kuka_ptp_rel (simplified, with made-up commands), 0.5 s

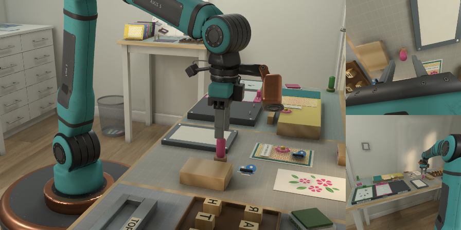R joints -27 6 101 0 73 -25, 636 296 83, 0 0 -100, -79 62 0, 46. Base. Camera 1437 -98 422, -90 30 -32, 32 95 0

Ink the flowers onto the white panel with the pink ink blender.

PTP_REL {A1 0.27, A2 1.05, A3 3.33, A4 0.00, A5 -4.36, A6 -0.27}
